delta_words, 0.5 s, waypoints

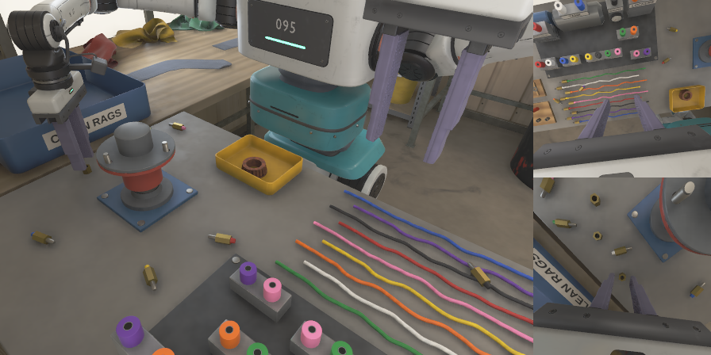R -380 440 614, 0 100 0, 6 0 -100, 36. L 157 208 338, 0 100 0, -78 0 63, 56. Base. Camera 1326, 1 62 79, 100 -2 0

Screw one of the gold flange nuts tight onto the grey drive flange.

R down 21 cw 2 L right 0 B500500500
